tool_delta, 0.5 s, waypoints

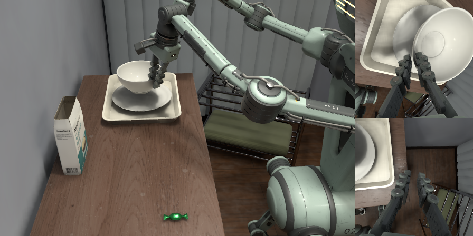R -36 492 1250, -38 91 13, 21 -5 98, 15. L -68 535 990, -23 94 24, -64 -34 69, 11. Camera 1443, 0 56 83, 100 0 0

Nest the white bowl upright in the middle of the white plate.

R500500500500500500500 L499501501499500500489
